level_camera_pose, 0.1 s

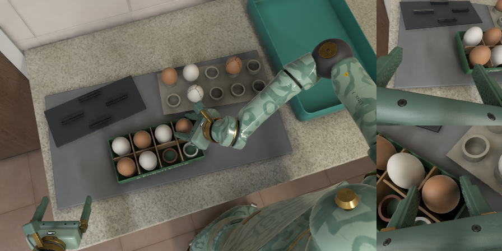R -17 970 336, -63 70 33, 47 0 88, 58. L -313 872 96, -1 54 84, 100 0 1, 100. Base. Camera 1044, 0 94 33, 100 0 0
R496742334437570533547500588058 L422718274499554584600500501100 B500500500

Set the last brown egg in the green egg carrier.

R495738334437570533547500588058
